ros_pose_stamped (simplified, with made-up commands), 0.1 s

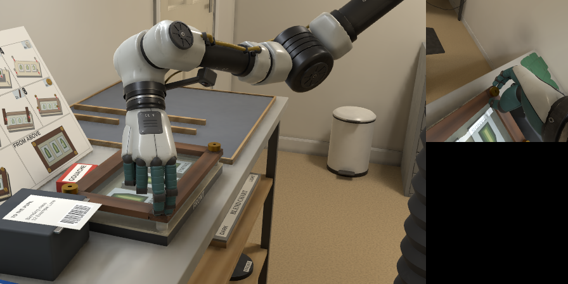R 529 -411 70, -1 -1 -100, 65 76 -1, 32, tips 15 23 124, 24 70 126, 7 70 125, -10 40 66, -22 39 60. Base. Camera 1056 69 434, -76 -55 -35, -60 80 3
pose: {position: {x: 0.5294, y: -0.4114, z: 0.0701}, orientation: {x: -0.347, y: -0.938, z: 0.004, w: 0.002}}
gripper: {position: 0.0316}
thumb: {thumb_x: 0.0151, thumb_y: 0.0234, thumb_z: 0.1245}
index: {index_x: 0.0235, index_y: 0.0702, index_z: 0.1255}
middle: {middle_x: 0.0066, middle_y: 0.0697, middle_z: 0.1254}
ring: {ring_x: -0.0098, ring_y: 0.0400, ring_z: 0.0659}
little: {little_x: -0.0216, little_y: 0.0394, little_z: 0.0596}
base: {forward: 0.0000, left: 0.0000, turn_left: 0.000}

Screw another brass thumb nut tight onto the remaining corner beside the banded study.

pose: {position: {x: 0.5301, y: -0.4098, z: 0.0707}, orientation: {x: -0.222, y: -0.975, z: 0.000, w: 0.002}}
gripper: {position: 0.0317}
thumb: {thumb_x: 0.0153, thumb_y: 0.0235, thumb_z: 0.1245}
index: {index_x: 0.0234, index_y: 0.0703, index_z: 0.1254}
ring: {ring_x: -0.0099, ring_y: 0.0399, ring_z: 0.0659}
little: {little_x: -0.0214, little_y: 0.0394, little_z: 0.0597}
base: {forward: -0.0002, left: -0.0001, turn_left: 0.000}
